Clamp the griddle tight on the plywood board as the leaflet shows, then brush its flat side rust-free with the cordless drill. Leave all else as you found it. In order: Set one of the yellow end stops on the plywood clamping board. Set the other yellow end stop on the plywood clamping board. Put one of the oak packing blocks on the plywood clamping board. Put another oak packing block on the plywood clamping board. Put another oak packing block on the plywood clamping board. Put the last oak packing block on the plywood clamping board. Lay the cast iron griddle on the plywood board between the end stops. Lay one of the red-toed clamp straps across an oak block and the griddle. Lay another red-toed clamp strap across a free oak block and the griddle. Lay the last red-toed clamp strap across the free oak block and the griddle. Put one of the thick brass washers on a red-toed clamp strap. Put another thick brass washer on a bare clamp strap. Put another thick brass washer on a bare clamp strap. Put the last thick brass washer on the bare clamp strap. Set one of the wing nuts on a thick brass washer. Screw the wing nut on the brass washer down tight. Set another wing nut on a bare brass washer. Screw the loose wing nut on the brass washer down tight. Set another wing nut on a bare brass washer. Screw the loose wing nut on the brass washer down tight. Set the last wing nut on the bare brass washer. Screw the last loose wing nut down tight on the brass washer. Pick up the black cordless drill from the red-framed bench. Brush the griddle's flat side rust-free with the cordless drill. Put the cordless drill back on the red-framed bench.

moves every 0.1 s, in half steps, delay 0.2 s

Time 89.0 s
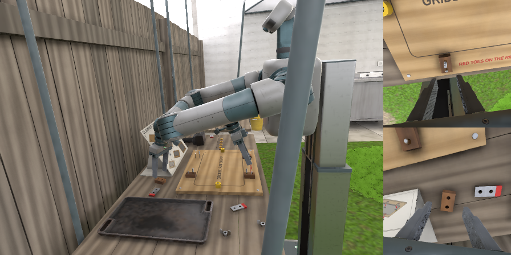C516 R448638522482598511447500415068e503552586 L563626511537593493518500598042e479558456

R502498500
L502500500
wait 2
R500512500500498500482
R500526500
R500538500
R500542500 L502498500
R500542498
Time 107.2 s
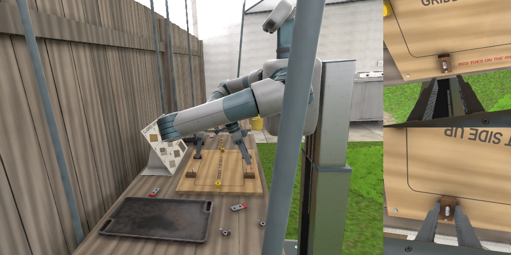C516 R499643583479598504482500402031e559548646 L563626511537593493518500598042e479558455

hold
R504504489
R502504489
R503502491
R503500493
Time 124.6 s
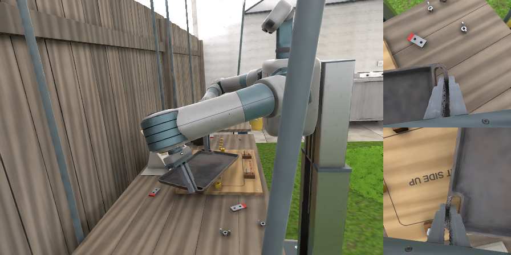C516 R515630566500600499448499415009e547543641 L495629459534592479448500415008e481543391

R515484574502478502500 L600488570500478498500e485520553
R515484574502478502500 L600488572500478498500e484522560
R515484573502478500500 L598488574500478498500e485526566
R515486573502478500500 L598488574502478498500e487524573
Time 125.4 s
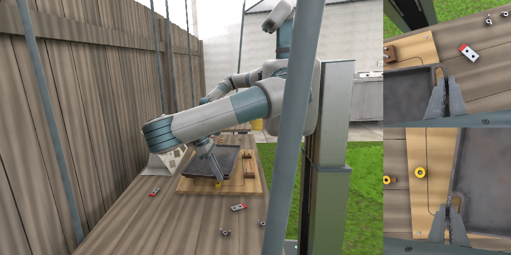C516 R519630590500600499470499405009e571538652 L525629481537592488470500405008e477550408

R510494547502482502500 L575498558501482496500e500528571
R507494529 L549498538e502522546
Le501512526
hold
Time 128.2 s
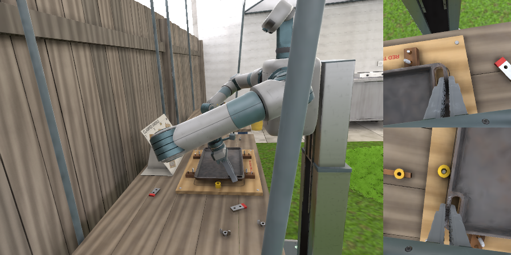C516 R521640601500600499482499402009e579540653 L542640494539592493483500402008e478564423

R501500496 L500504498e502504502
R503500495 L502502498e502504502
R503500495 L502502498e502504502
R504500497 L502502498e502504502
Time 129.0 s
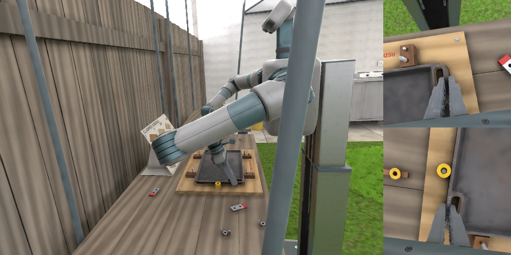C516 R520645601501600499482499402009e578541653 L542644494540591493483500402008e479567423

hold
R502486498500500500500 L500488498
hold
hold
hold
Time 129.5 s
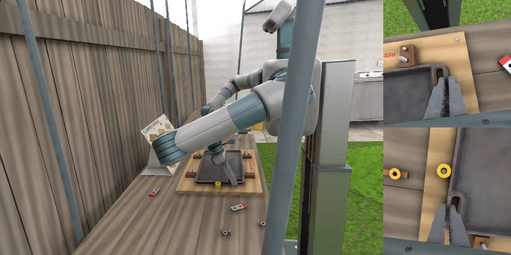C516 R520645601500600499482499402009e578542653 L542644494540591493483500402008e479567423

hold
hold
R503486495500500500510 L502488498500500500510
R503498495502500502509 L504498497500500500509
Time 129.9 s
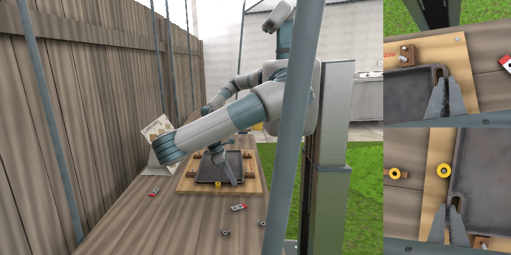C516 R520645601500600499482499402009e578542653 L541644494540591493483500402008e479567423

hold
R504496499 L503492495
R500468500 L500462498
R502436500 L486428499502506502500
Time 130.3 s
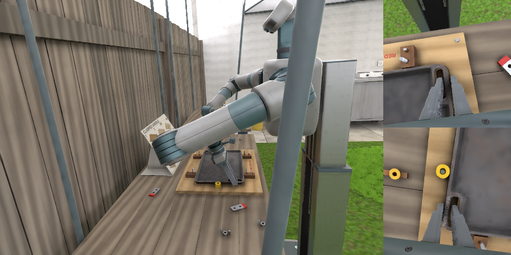C516 R521645600500600500482500402018e577542653 L542644494540591493482500402017e479566423

R504412497 L467404498505516505540
R504408497 L429410499512536508540
R502416498 L388434500519558513532
R502440498 L354462502525574514500
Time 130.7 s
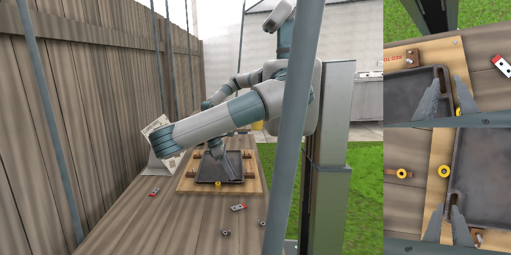C516 R520635601499600500482500402018e580539654 L538633494538592493478502402047e477561423

R502464498 L334482501527584517500
L326492503529586517500e495450470
L322496503530590519500
L320498504530590519500
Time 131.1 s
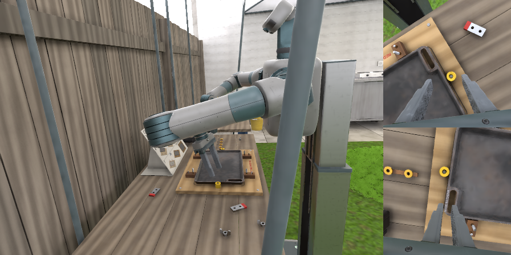C516 R520627600500600500482500402018e582536654 L516627495528596492442511419064e475550420

L322498505532590521500
L322498505532590521500
L321498508532590521500e503488473
L323500507530590521500e503492481
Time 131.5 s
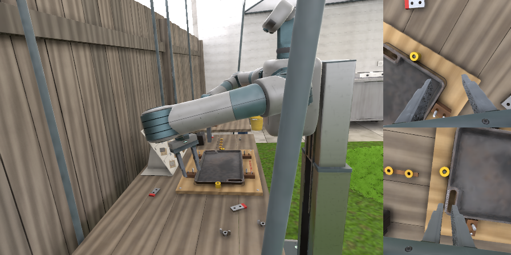C516 R521626601500600500482500402018e582536654 L484627496516599499408514464064e475544413

L325502509530588521500e502500489
L345516507528580519500e502516500
L373538506524566518500e505532503
L411556504517546513500e504544513
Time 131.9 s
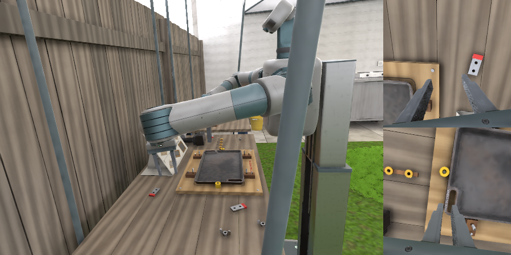C516 R521626600500600500482500402018e582535654 L460627498509599509401509507064e475543411

L445566502512528510500e503544518
L474556501e503538516
L490536500503506504500
hold
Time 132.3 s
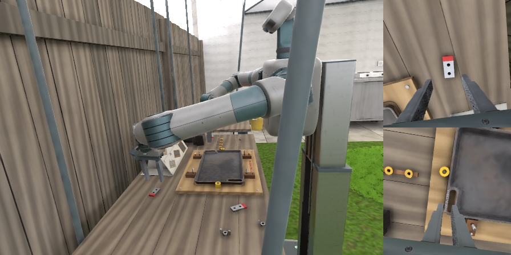C516 R520626600500600500482500402018e582536654 L445637498506598516406501533064e476549412

hold
hold
hold
hold
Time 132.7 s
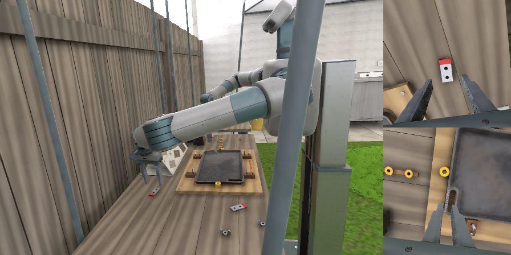C516 R521626600500600500482500402018e582536654 L445639499506599516406500534064e476550413

hold
hold
R501498496
hold
hold
R501496496
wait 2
R502498498
L502500498500500500482
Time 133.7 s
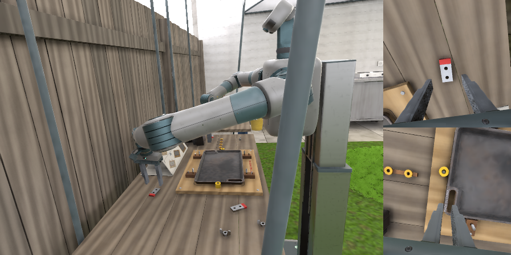C516 R520626600500600500482500402018e582536654 L445639499506599516406500534064e476550413

L502512498500502500500
L502526498
L501538496
L501542496502502500500
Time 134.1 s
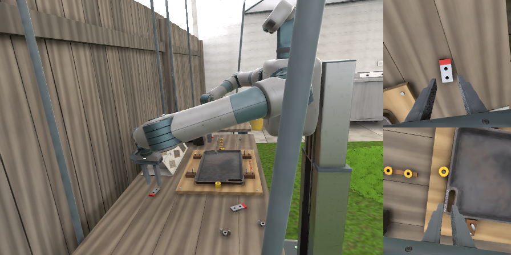C516 R520626600500600500482500402018e582536654 L445641499506599516406500534046e476551413

L501542496502504500500
L502538498
L502528498
hold
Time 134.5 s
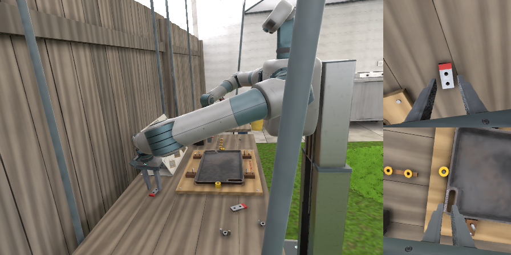C516 R520626600500600500482500402018e582536654 L445647498506598517407500536046e477555414

hold
L502500498500500502475
hold
hold
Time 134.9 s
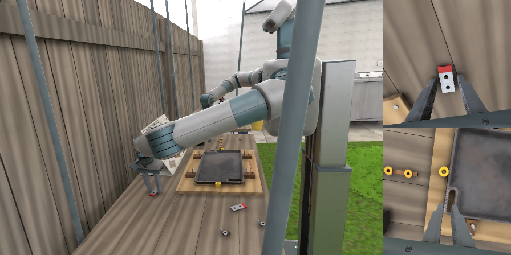C516 R520626600500600500482500402018e582536654 L445650498506598517407500536041e477557414

hold
L502498498500500500492
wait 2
L502472498
L502444498
L504412499500502500500e490448490
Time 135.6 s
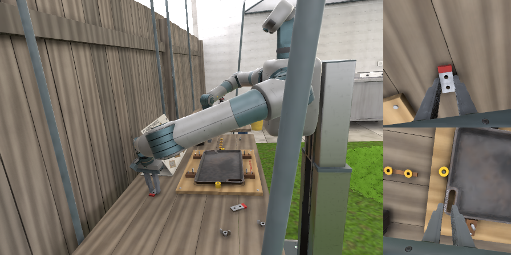C516 R520626600500600500482500402018e582536654 L445649498506598517407500536027e477557414

L514394500500504500500
L543394502498514500500
L578406506500526498500
L616436510500538498500
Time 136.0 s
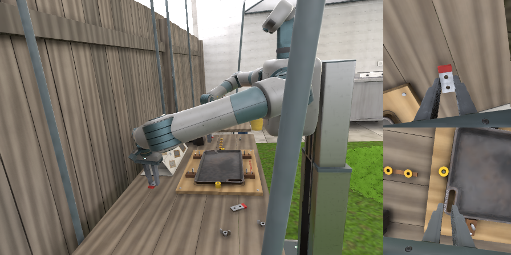C516 R520626600500600500482500402018e582536654 L446637498506598517407499537027e476551412

L643464513500546498500e499482492
L659484514500552498500e498492502
L667494515500556498500e497498515
L670498517500556498500e496506523
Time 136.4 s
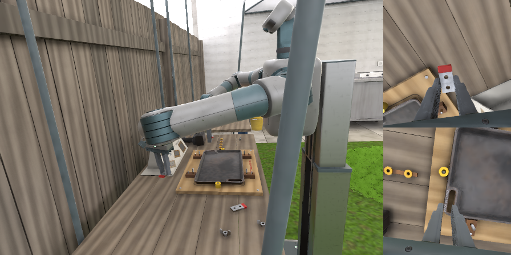C516 R520626600500600500482500402018e582536654 L463627500509599515416499555027e475544409

L670498517500556498500e494508536
L669500515500556500500e494512548
L671500514500558500500e492512560
L669500515500556500500e493514574
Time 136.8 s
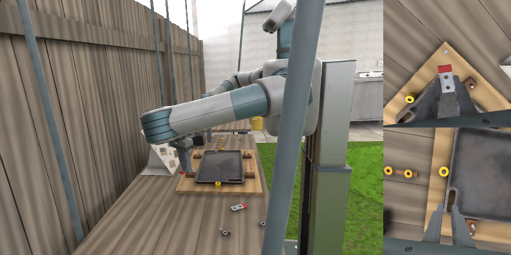C516 R520626600500600500482500402018e582536654 L489627503513599511437500577027e475544412

L669498515500556498500
L667498515500556498500
L667498515500556498500
L667498515500556498500
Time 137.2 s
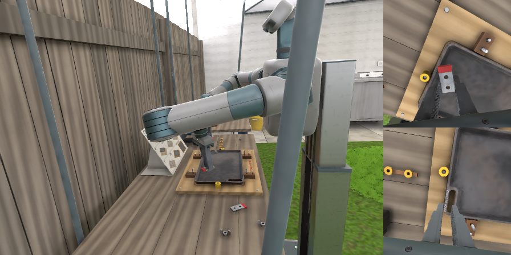C516 R520626600500600500482500402018e582536654 L519627506515599506467500594027e474547426

L667498515500556498500
L665498515500556500500
L657502513500554500500
L626514510500542500500
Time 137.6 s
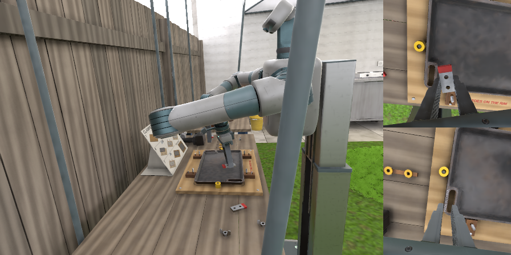C516 R520626600500600500482500402018e582536654 L545627509517599500497500600027e476551448

L587528507500530498500
L549526501
hold
L509506496
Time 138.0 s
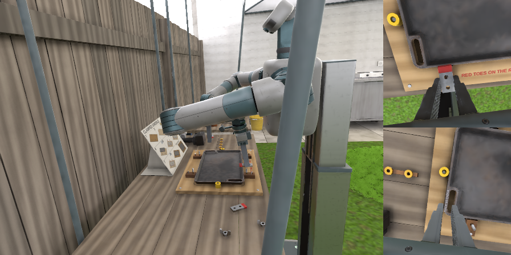C516 R521626600500600500482500402018e581536654 L561630511517599497517501599027e481556465

hold
hold
hold
hold
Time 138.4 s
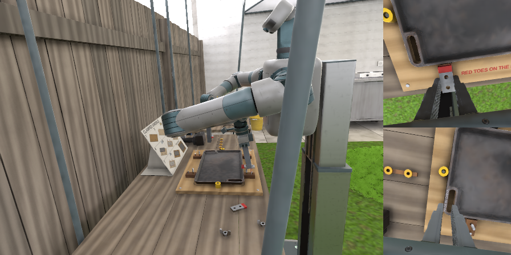C516 R520626600500600500482500402018e581536654 L562631511517598497518500598027e482557465

L502502500
L502506500
L502510500
L502512498
L500512498
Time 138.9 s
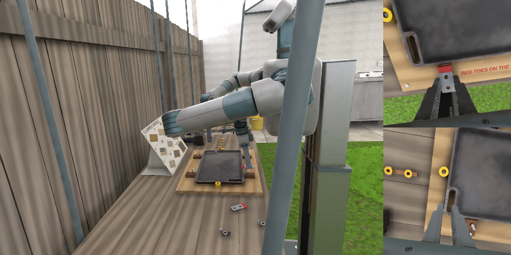C516 R520626600500600500482500402018e582536654 L563632511517598497518500598027e482558465

L500514498
L500514498
L502514498
L502512498
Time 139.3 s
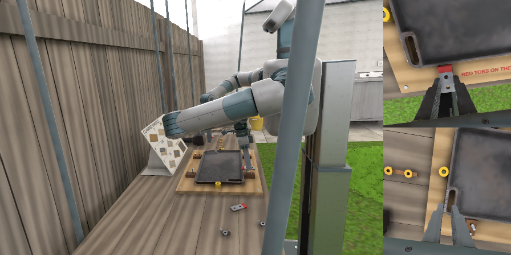C516 R520626600500600500482500402018e582536654 L562634511517598497518500598027e482559465

L502512498
L502512498
L502512498
L502512498
